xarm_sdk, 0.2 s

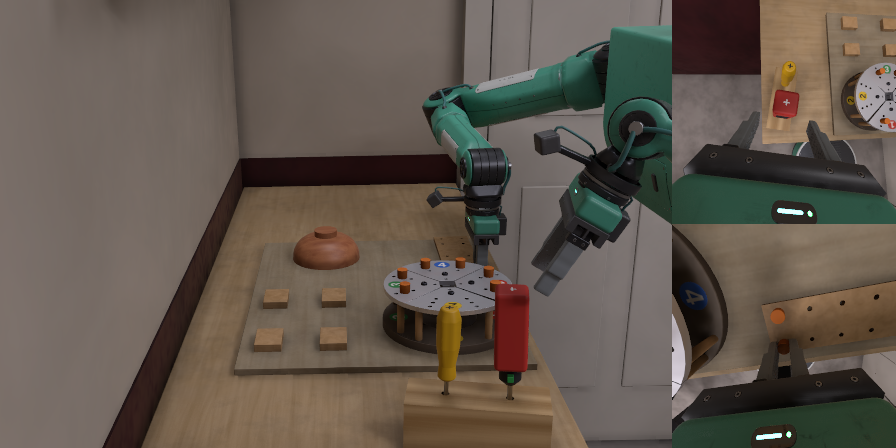R 385 -110 38, 1 0 -100, -6 -100 0, 17. L 435 415 252, 47 -12 -87, -25 -97 0, 70. Base. Camera 743 1322 635, -5 -95 -32, -100 6 -2
right.set_servo_cartesian([385.3, -110.5, 38.4, -179.8, -0.3, -3.4])
right.set_gripper_position(129)
left.set_servo_cartesian([434.9, 414.6, 252.1, -179.9, -29.1, -14.7])
left.set_gripper_position(540)
base.move(0.0, 0.0, 0.0)

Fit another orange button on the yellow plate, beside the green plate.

right.set_servo_cartesian([385.2, -110.5, 49.8, -179.8, -0.3, -3.4])
right.set_gripper_position(0)
left.set_servo_cartesian([435.1, 414.6, 252.0, -179.9, -29.1, -14.7])
left.set_gripper_position(544)
